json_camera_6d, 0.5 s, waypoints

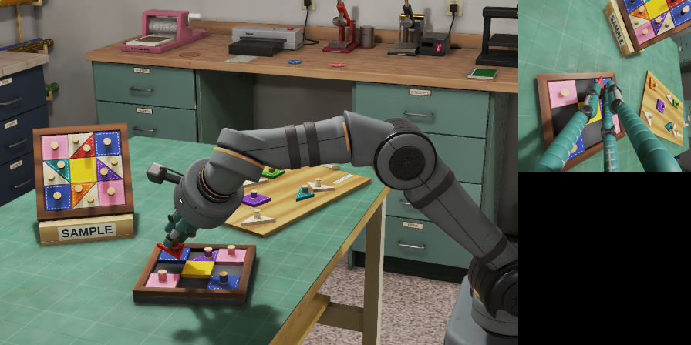R -149 110 1359, -41 46 79, -42 -86 28, 16. Camera 641, -2 -94 -34
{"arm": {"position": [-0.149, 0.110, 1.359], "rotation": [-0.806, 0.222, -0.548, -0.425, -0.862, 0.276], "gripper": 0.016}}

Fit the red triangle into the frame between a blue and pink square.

{"arm": {"position": [-0.149, 0.114, 1.360], "rotation": [-0.805, 0.222, -0.550, -0.426, -0.862, 0.276], "gripper": 0.000}}
